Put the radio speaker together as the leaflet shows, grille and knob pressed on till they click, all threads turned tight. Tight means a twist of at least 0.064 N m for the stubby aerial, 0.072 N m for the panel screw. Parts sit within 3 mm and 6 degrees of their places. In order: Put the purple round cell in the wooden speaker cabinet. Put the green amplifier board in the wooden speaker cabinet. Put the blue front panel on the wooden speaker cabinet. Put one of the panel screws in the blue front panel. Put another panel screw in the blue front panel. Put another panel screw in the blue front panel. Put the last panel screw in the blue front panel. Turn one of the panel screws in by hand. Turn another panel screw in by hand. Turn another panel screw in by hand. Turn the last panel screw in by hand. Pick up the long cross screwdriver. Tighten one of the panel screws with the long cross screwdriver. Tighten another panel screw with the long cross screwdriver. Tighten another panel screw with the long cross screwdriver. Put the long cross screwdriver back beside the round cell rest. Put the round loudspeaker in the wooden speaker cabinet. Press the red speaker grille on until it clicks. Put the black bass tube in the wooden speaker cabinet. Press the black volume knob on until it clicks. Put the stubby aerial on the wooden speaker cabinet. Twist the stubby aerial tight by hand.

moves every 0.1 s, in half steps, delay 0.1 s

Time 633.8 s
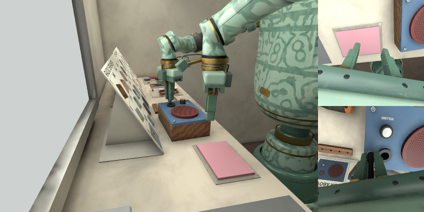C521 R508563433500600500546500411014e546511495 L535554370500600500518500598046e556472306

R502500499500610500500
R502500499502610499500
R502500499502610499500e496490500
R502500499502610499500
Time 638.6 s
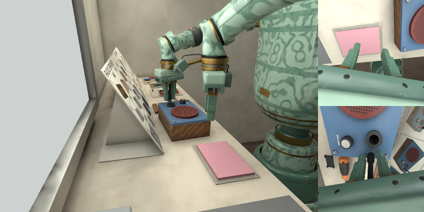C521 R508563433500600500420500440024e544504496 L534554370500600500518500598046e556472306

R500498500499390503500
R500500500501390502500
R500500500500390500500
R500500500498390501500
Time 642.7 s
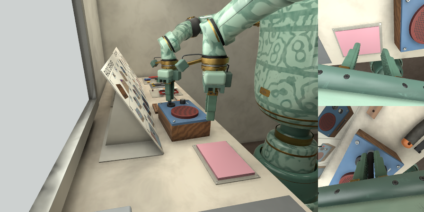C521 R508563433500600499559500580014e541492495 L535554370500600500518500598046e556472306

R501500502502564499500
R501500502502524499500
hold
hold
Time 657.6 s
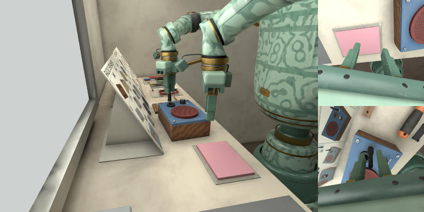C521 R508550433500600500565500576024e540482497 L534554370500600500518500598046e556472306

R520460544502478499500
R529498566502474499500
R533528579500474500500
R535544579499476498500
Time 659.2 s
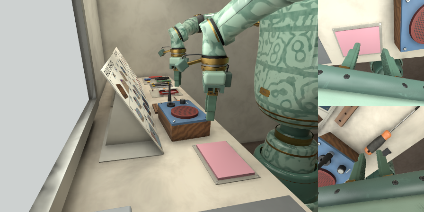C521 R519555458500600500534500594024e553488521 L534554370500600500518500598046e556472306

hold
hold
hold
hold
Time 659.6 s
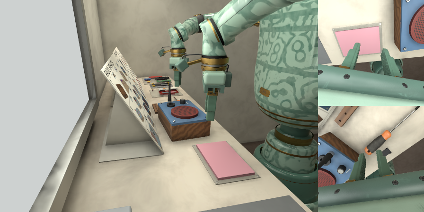C521 R519555458500600500534500594024e553488521 L534554370500600500518500598046e556472306

done
